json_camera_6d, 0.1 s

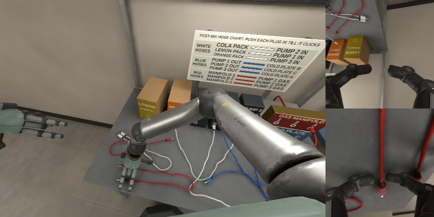R -173 314 706, -29 69 66, -8 67 -74, 16, tips 0 -17 128, 23 102 129, 0 17 130, -23 102 130. L -438 42 507, 31 6 95, -88 -35 32, 26, tips 0 23 129, 23 -102 129, 0 -21 130, -23 -103 129. Base. Camera 738, 0 -67 -74
{"right": {"position": [-0.173, 0.314, 0.706], "rotation": [0.955, 0.262, 0.141, -0.076, 0.673, -0.736], "gripper": 0.016, "thumb": [0.000, -0.017, 0.128], "index": [0.023, 0.102, 0.129], "middle": [0.000, 0.017, 0.130], "ring": [-0.023, 0.102, 0.130]}, "left": {"position": [-0.438, 0.042, 0.507], "rotation": [-0.347, 0.936, 0.056, -0.883, -0.346, 0.315], "gripper": 0.026, "thumb": [0.000, 0.023, 0.129], "index": [0.023, -0.102, 0.129], "middle": [0.000, -0.021, 0.130], "ring": [-0.023, -0.103, 0.129]}, "base": [0.000, 0.000, 0.000]}

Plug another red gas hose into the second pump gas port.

{"right": {"position": [-0.186, 0.314, 0.709], "rotation": [0.948, 0.269, 0.169, -0.065, 0.684, -0.727], "gripper": 0.020, "thumb": [0.000, -0.021, 0.131], "index": [0.023, 0.102, 0.130], "middle": [0.000, 0.016, 0.130], "ring": [-0.023, 0.102, 0.130]}, "left": {"position": [-0.438, 0.042, 0.507], "rotation": [-0.345, 0.937, 0.055, -0.884, -0.344, 0.316], "gripper": 0.026, "thumb": [0.000, 0.023, 0.129], "index": [0.023, -0.102, 0.130], "middle": [0.000, -0.021, 0.130], "ring": [-0.023, -0.102, 0.129]}, "base": [0.000, 0.000, 0.000]}
